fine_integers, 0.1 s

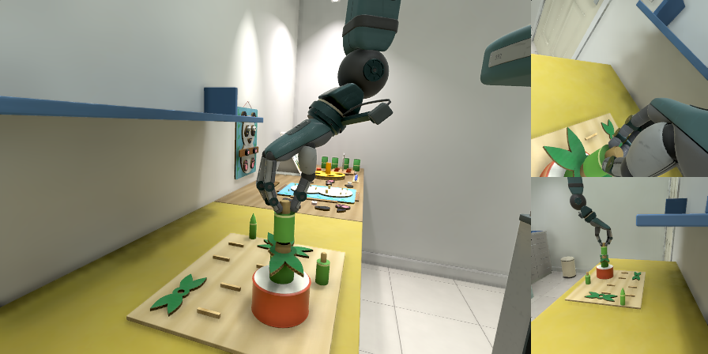R 528 80 198, 0 0 -100, 99 13 0, 10, tips 15 35 124, 21 61 125, 4 59 126. Camera 563 521 324, 0 -98 -19, -100 -1 4
52834,7965,19757,20664,23647,48,1027,1533,3487,12420,2104,6090,12510,378,5936,12555

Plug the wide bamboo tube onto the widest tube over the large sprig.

52864,7875,19647,20624,23601,145,0,1552,4696,12023,2103,5349,12273,418,5426,12350
